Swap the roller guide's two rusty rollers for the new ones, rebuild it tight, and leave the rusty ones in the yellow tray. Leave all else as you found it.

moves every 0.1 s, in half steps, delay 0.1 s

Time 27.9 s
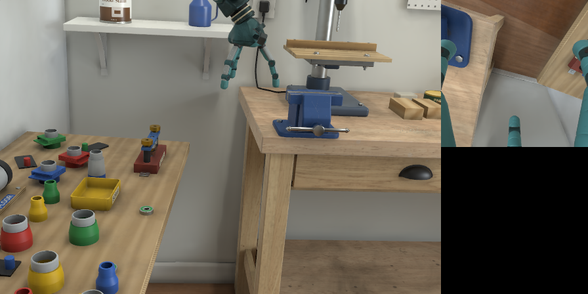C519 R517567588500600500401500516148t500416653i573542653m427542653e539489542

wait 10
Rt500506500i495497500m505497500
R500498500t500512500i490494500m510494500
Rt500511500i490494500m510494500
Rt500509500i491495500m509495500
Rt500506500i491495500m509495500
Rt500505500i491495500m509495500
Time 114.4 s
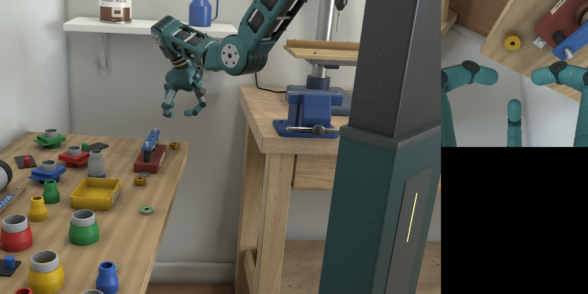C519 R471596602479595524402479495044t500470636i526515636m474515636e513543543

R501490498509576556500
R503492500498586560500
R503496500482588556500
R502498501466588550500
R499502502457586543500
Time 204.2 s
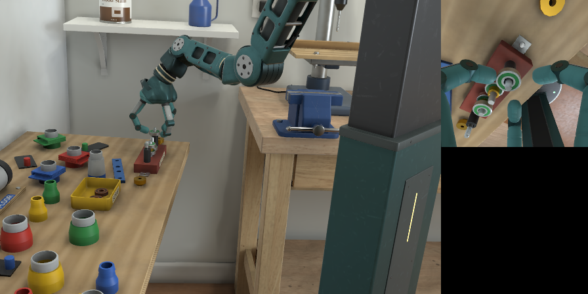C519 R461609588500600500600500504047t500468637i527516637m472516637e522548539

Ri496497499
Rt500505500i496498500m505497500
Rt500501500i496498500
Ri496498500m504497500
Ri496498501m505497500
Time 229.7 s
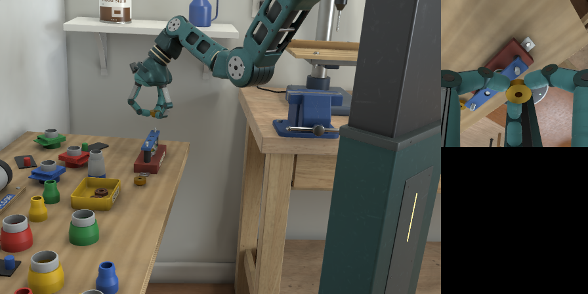C519 R457596588500600500597500524023t500485635i519511635m480512635e518548543

Re501490498
R500500500
hold
hold
R500512500
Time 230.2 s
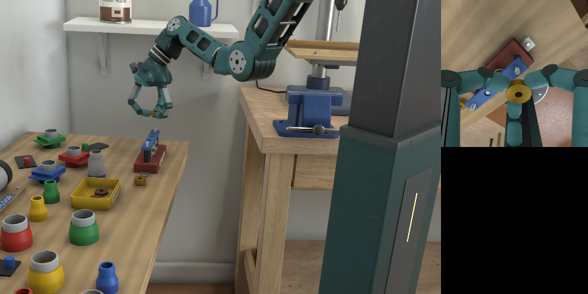C519 R457596588500600500597500524023t500485635i519511635m480512635e518547543

R500526500
R500532500
R500530500
R500524500
R500518500t500503499m510494494
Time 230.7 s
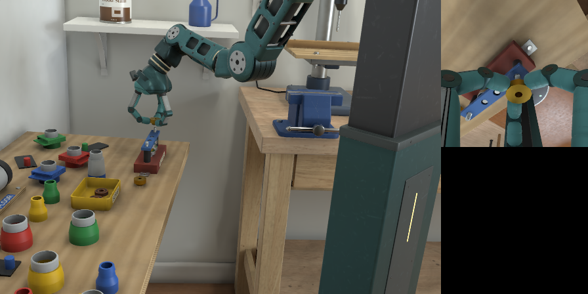C519 R457603588500600500597500524023t500485635i519511635m480512635e518547543

R500512500
R500508500
Ri491496495
Ri491496495
Ri491496495
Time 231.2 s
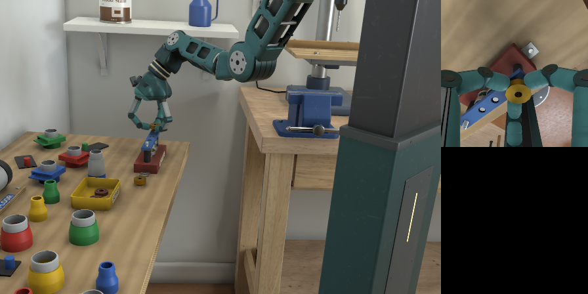C519 R457605588500600500597500524023t500485635i519511635m480512635e518547543

Ri491496495
R500500500500492500500i491496495
R506500499500454500500i491496495
R512500501502412501500i491496495
R510500503502392501500t500504497i490495494
R506500502502386501500t500506496i491496495m508495495
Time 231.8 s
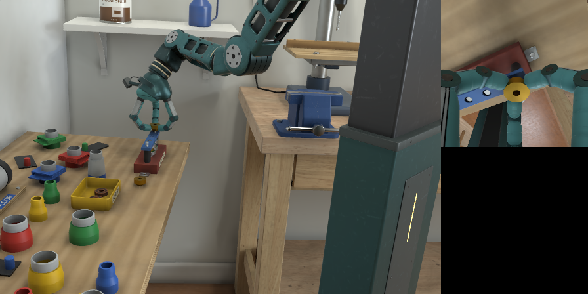C519 R458605588499600501572500569024t500481637i518511635m482511634e514542549

R503500502503384500500m507496496
R502500501504382501500t500508495
R502500501504382501500
R500498503506384499500
R500498503505384496500
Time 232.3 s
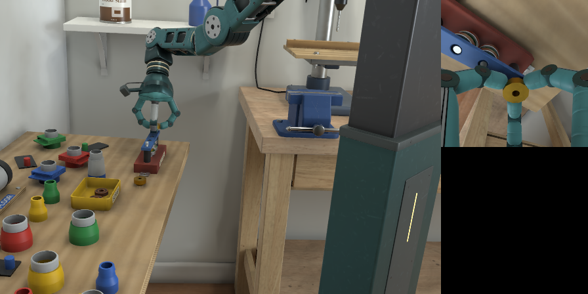C519 R458606587496600503475496597024t500481637i518510635m481511634e500527558

R500498503505384496500m507495496
R499498502505382496500i493495496m507494496
R499498502505382496500i493495496m507494496
R498498503504382495500i493495496m507494496
R498498503505384494500t500508495i493495496m507494496
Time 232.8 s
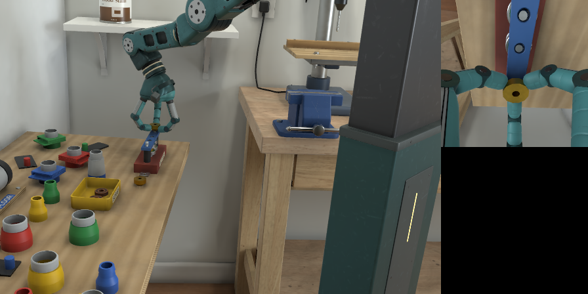C519 R459606587496600502404495526024t500482636i518510635m481511635e493524553

R496498502504384495500i493494496m507494496
R496500499502382494500i493494495m507494495
R496500499502382494500i493494496m506493496
R496500499502382497500i493494495m507493495
R497500498501384498500i494494495m506493495
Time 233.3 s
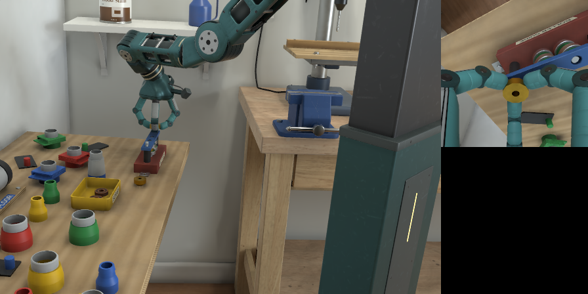C519 R459606588499600500422499437024t500482636i518510635m481511635e499536542

R497500498501382498500i494494496m507493496
R498500496501382498500i494494496m507493496
R498500496502382501500i494494496m506493496
R499500494502384501500i494494496m507492495
R499500494502392501500i494494496m506493495
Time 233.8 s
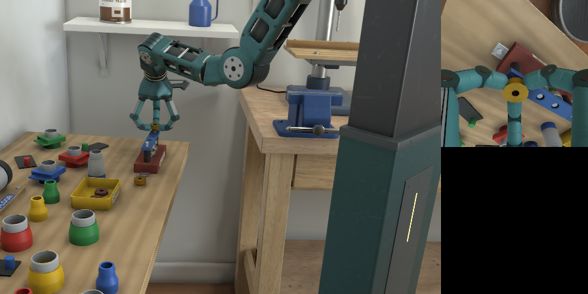C519 R459606588501600499517499401024t500482636i518510635m481511635e514548533

R499500494502430501500i495494496m506492495
R501500496500470503500i495494496m506492495
Ri495494496m505493496
Ri495494496m505493496
Ri495493496m505493496
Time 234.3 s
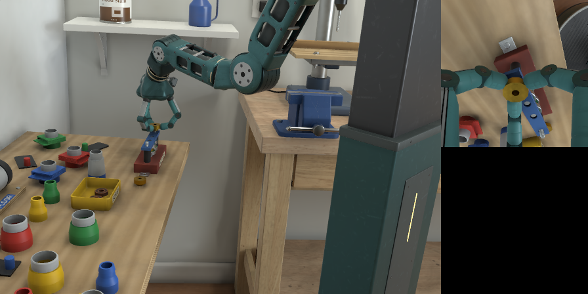C519 R458605588500600500555500417024t500482636i518510635m481511635e520551532

Ri495493496m505492496
R501500496500504500500t500509494i495493496m505492496
R502500494500540500500i495493496m505492496
R502500494500582500500i495493496m505492496
R502502494500608500500i496493496m505492496
R501502496500618500500t500508495i496493497m504492497
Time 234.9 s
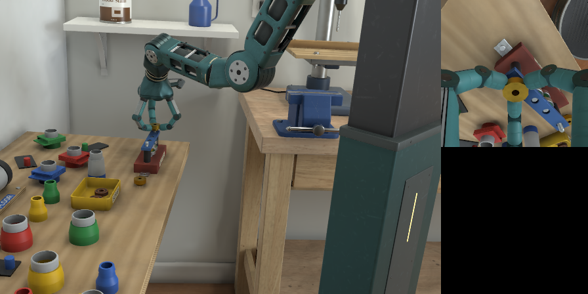C519 R458606588500600499509499400024t500482636i518510635m481511635e514549533

R499500494500622500500i496493497m504492497
R499500494502622501500t500508495i496493497m504492497
R498500496502620501500i496493497m504492496
R498500496502622501500i496493497m504492496
R497500498500622503500i496493497m504492496
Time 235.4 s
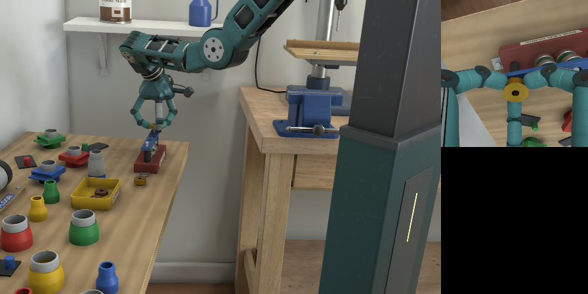C519 R459606588498600501415499447024t500482636i518510635m481511635e499537542

R497500498500622503500i496493497m504492496
R496500499499622504500i497493497m504492496
R497500500498622503500i497493497m504492496
R498498499498612503500i497493497m504492496e478420561
R498498499498598503500i497493498m504492497e498450543
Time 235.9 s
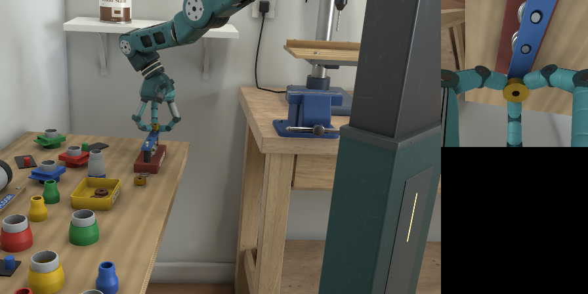C519 R459606587497600503413496550024t500482636i518510635m481511635e490516557

R497500500498592503500t500509494i497492497m504492496e520500527
R498500503496596502500t500508495i497492498m504492497e541542508
R498500503495604504500i497492497m504492496
R498500503496612502500i497492497m504492497
R499500504494618501500i497492497m504492497
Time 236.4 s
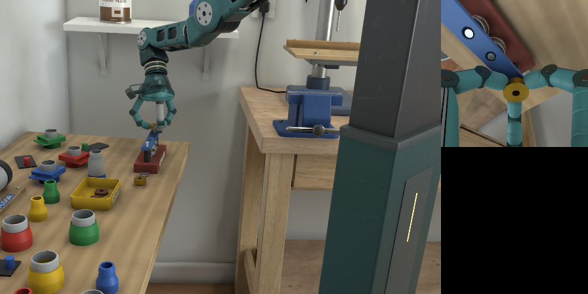C519 R458606587498600503486497599024t500482636i518511635m481511635e501527558

R500500503494622501500i497492497m504492497
R502500504497622500500i497492497m504492497
R503500502497622500500i497492497m504492497
R503500502497624500500i497492497m504492497
R503502502497622500500i497492497m504492497
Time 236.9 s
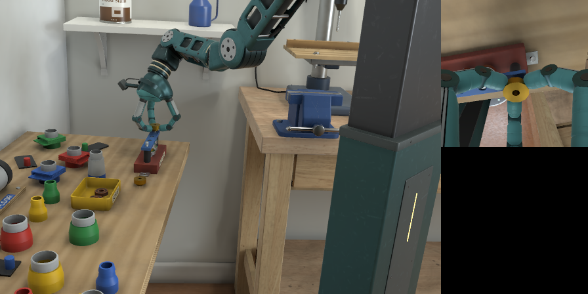C519 R458606588501600500583499556024t500482636i518511635m481511635e515544547

R504502501500622500500i497492497m504492497
R506500499502620501500i497492497m504492497
R506500499502614501500i497492497m504492497
R504502498500586503500t500504497i498496498m502496498
Rt500501500i499500500m501500500
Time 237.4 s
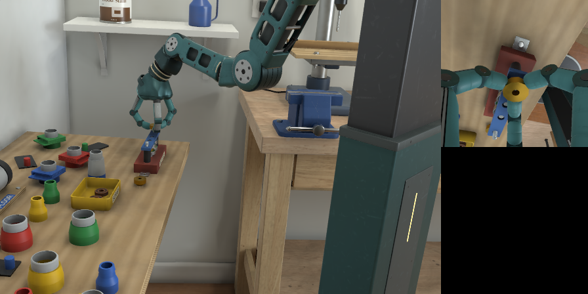C519 R458606588500600499592500461024t500482636i518511635m481511636e522551535

R504500498502506501500t500499500i501500500m499500500
R504502498501494498500t500499500i501501500m498501500
R504502498501468498500t500498499i502501500m498501500
R501502498500428500500t500498499i503502500m497502500
R501500498500396500500t500497499m498501500
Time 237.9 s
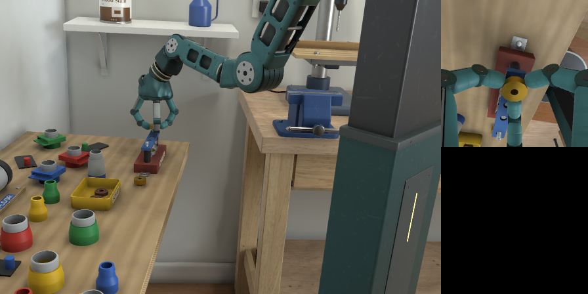C519 R459606587500600500599500483031t500477636i521512636m479512636e521550537

R502498501500384500500i501501500m499500500
R499498504500382500500
R498498503502382501500t500498500
R499498502502380501500
R499500502502380501500i501500501
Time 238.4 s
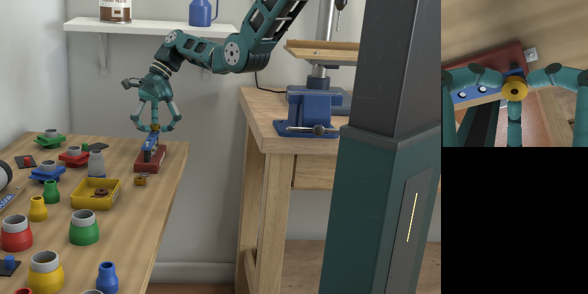C519 R459606588500600502561499579034t500475636i522513636m478513636e512540551

R497498500502382501500t500499501m499500501
R498498499504382501500
R498498499504380501500
R500500500504382498500
R500498497504390498500e437420511
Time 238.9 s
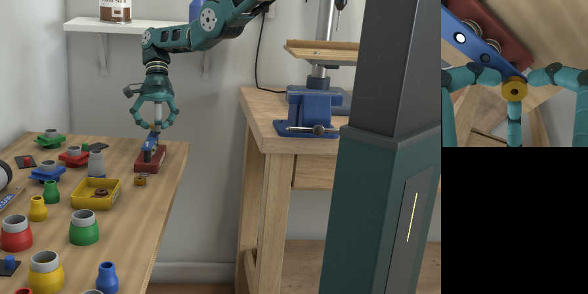C519 R458606588497600503458496591036t500474637i522513637m477513637e496521560

R502498494502408497500
R502498497502424497500
R500500500502426497500e488512476
R497502500502410497500
R500502500501394496500
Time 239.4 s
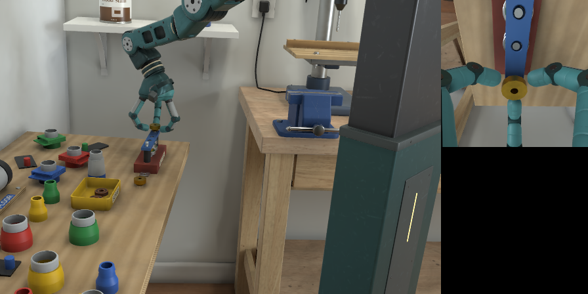C519 R458606588496600502405496532036t500474637i523513637m477513637e490519555

R501500498502384494500
R502500497502382494500
R502500497501382496500
R501500498500382497500
R501500498500380497500
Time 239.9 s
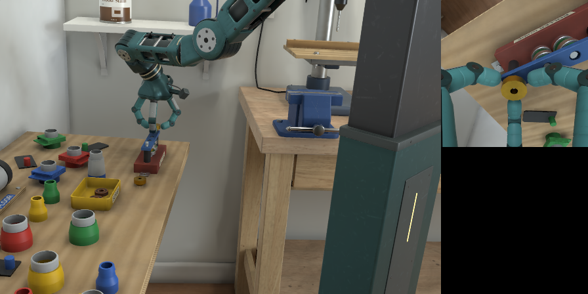C519 R458606588499600500427499432036t500474637i523513637m477513637e501539540

R503500500501380498500
R503500500500382500500
R503500500500382500500t500503500i498499500m503498500
R500500500502384501500t500506500i496497500m505497500
R500500500502392501500
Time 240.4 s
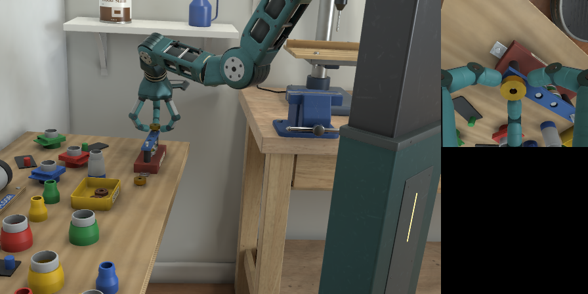C519 R458606587500600499527499404031t500476637i521512637m479512637e517550532

R500498503502430501500t500499500i496497500m505497500
R500500503502472501500i495497500m505497500
R500500500500494500500t500502498i497498498m504498497
Rt500506497i493496495m507496494
Rt500509496i490494492m510494492
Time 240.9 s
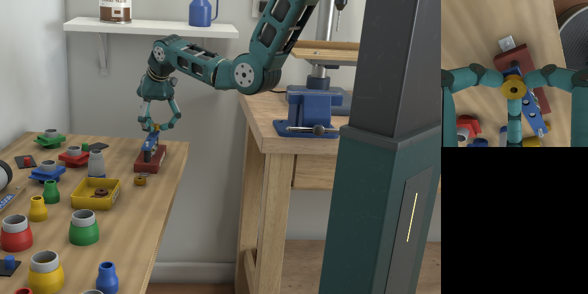C519 R458605587500600500556500417025t500478636i518510637m483510637e520551532

Rt500505497i493496495m507496495
Rt500503498
R500500500500520500500t500503498
R500500500500562500500t500504498
R500498500498598499500i493496495m508496495
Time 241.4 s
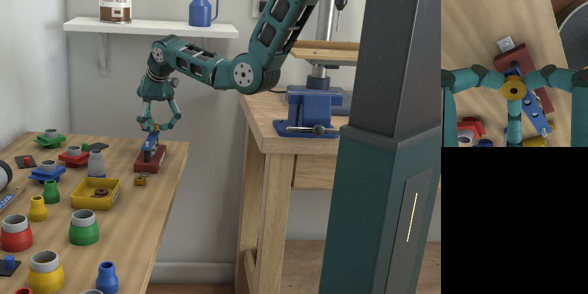C519 R458606587500600500538500408024t500478635i518510636m483510636e518551532

R500498500498614499500t500505497i492496495
R500500500500620500500t500506497i491495495m509495494
R500498500502620501500i491495494m510495494
R500498500502620501500
R500498500500620503500
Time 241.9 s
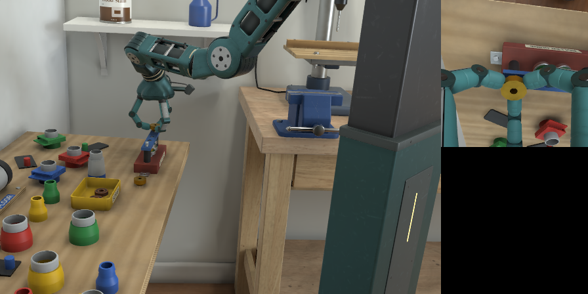C519 R458606588499600500437500422024t500479635i517510636m483510636e503541538

R500498500500622503500
R500498500499620504500
R501498498499620504500
R503498500498620506500
R503498500496620505500
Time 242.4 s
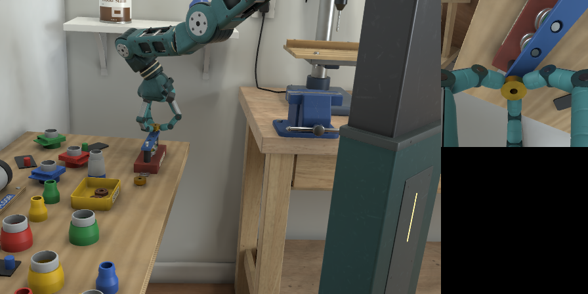C519 R458606588497600503401496511024t500479635i517510636m483510636e493527549

R501498498496620505500
R501498498495622504500
R501500498495620504500
R501500498495620504500i490496494m511495493
R501498498493620503500i490496494m510495493
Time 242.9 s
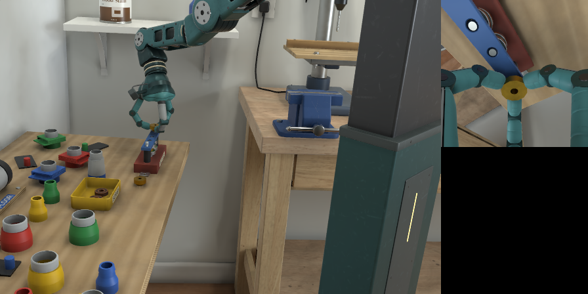C519 R458606588497600504477496597024t500479635i518510636m483510636e500526558

R501500498494620501500i490496494m510495493
R498500499496620499500i490496494m510495493
R500498497497620500500i490496494m510496494
R500498497497622500500t500506497i490496494m510496494
R500500497497622500500i490496494m510496494
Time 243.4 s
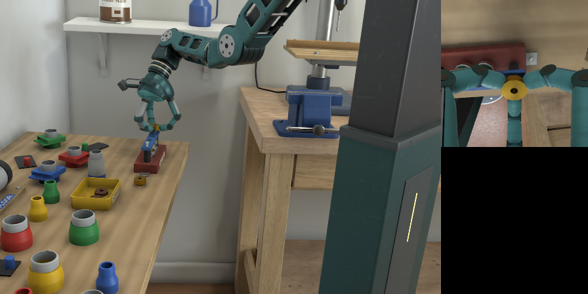C519 R459606588500600501569499573024t500479635i518510636m483510636e512539552

R498500499500620500500i490496494m510496494
R498500499503618500500i490496494m510496494
R500500500503616500500i490496494m510496493
R500498500502604501500t500504498i492497496m508497496
R498498499502562501500t500502499i497499499m503499499
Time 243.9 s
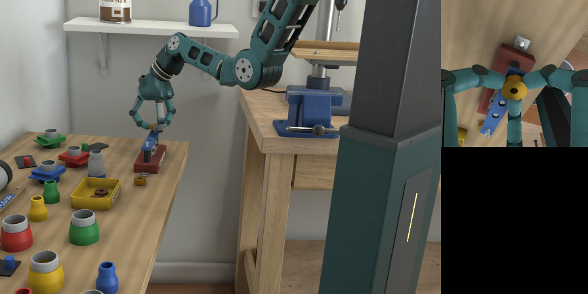C519 R459606588500600499597499474024t500479635i518510636m483510636e521550537

R500498500503518500500t500499500i501500500m499500500
R500500500503496500500
R500500500501484498500t500498499i501501499m498501499
R500500500501448498500t500498499i502501499m498501499
R500502500501410498500t500496500i503502500m497502500
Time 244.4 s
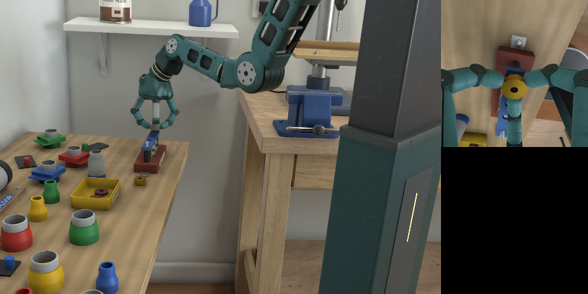C519 R458606587500600500597500474029t500476635i520512636m481511636e522551536

R500502503500390500500t500497500i503502500
R500500503500382500500t500499500i502501500
R500498503502380501500m498501500
R499498502502380501500t500500501
R499500502502382501500
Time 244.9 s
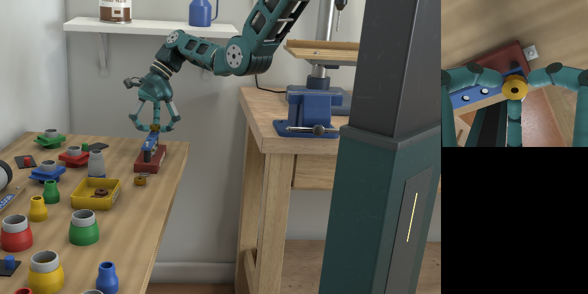C519 R459606588500600501569499572035t500474635i523513636m478513636e514541550

R497500500503382502500
R499498502504380501500
R500498500506382499500
R498498499506382499500
R500500497504382498500
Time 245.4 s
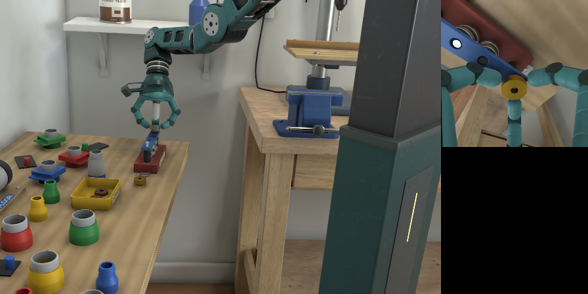C519 R458606588496600504468495595036t500474636i523513636m478513636e499525559

R500498497505380496500
R500500497505380496500
R500502497504382495500
R500500497502382494500
R500500500502382494500
